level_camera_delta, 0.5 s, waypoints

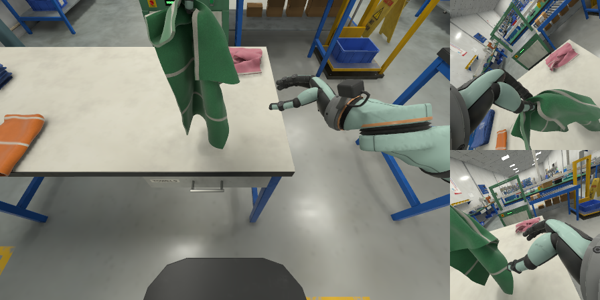R 113 265 318, -85 42 31, 34 0 94, 62, tips 13 2 105, 17 76 106, 4 76 105. L -58 113 368, -3 100 9, 26 9 -96, 6, tips 9 -23 106, 15 -41 105, 5 -42 106. Base. Head 0 46. Camera 1306, 0 83 55, 100 0 0

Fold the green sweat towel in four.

R500500500500500500501t500500500i500500500m500500500 L500500500500500500494t505475492i501511495m500508496 B500500500 E500499
